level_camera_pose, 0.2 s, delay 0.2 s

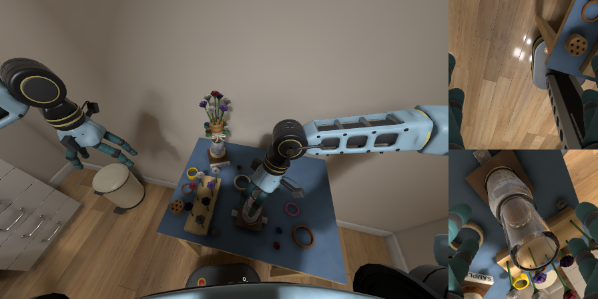R 97 472 198, -18 97 -18, -66 -25 -70, 88, tips 19 -51 131, 19 52 131, -19 52 131, -19 -52 131. L -325 369 266, 0 100 0, 100 0 7, 112, tips 19 66 131, 19 -66 131, -19 -66 131, -19 66 131. Base. Camera 649, 0 78 63, 100 0 0
R524618299482597482434475430088t500500500i500500500m500500500r500500500 L419592317500600500600500507112t500500500i500500500m500500500r500500500 B500500500

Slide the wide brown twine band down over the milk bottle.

R526603299484597481431476432088t500499500r500499500
